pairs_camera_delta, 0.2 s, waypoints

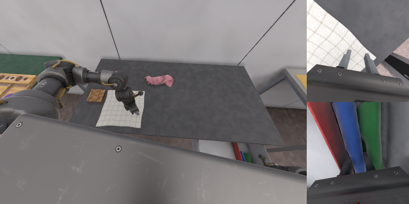R 664 489 734, -10 49 87, 99 11 5, 32. L -117 64 716, 17 50 85, 44 73 -52, 40. Base. Head 12 60. Camera 1524, 0 -50 -87

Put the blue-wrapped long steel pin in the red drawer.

R: position x=+1 y=+0 z=-1 rotation rx=+0.0 ry=+0.0 rz=+0.0 grip=+14 | L: position x=-1 y=+0 z=+0 | base forward=+0 left=+0 turn_left=+0.0
